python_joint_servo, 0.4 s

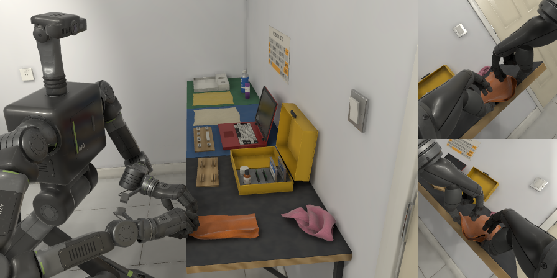R joints 19 60 -44 122 -156 15 -148, 436 -143 25, 41 40 -82, 64 51 57, 18, tips 16 33 123, 23 65 124, 6 66 124, -10 41 61, -22 40 55. L joints 22 8 -65 115 -40 -74 61, 420 -72 26, 55 -13 -82, -82 10 -57, 21, tips 15 -28 124, 24 -63 125, 6 -64 125, -10 -40 66, -22 -39 59. Torso joints 253. Base. Camera 677 -969 713, -18 89 -41, 98 17 -5
right.servo_j([0.333, 1.052, -0.769, 2.122, -2.727, 0.257, -2.578])
right.gripper.move(0.018)
right.move_thumb(0.016, 0.033, 0.123)
right.move_index(0.023, 0.065, 0.124)
right.move_middle(0.006, 0.066, 0.124)
right.move_ring(-0.010, 0.041, 0.061)
right.move_little(-0.022, 0.040, 0.055)
left.servo_j([0.382, 0.137, -1.141, 2.005, -0.702, -1.297, 1.064])
left.gripper.move(0.021)
left.move_thumb(0.015, -0.028, 0.124)
left.move_index(0.024, -0.063, 0.125)
left.move_middle(0.006, -0.064, 0.125)
left.move_ring(-0.010, -0.040, 0.066)
left.move_little(-0.022, -0.039, 0.059)
torso.move(0.253)
base.move(0.000, 0.000, 0.000)

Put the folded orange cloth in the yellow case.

right.servo_j([0.334, 1.051, -0.769, 2.122, -2.727, 0.258, -2.579])
right.gripper.move(0.020)
right.move_thumb(0.015, 0.029, 0.124)
right.move_index(0.023, 0.066, 0.125)
right.move_middle(0.006, 0.065, 0.125)
right.move_ring(-0.010, 0.040, 0.066)
right.move_little(-0.021, 0.039, 0.060)
left.gripper.move(0.009)
left.move_thumb(0.016, -0.033, 0.123)
left.move_index(0.023, -0.061, 0.125)
left.move_middle(0.006, -0.061, 0.125)
left.move_ring(-0.010, -0.040, 0.064)
left.move_little(-0.021, -0.039, 0.058)
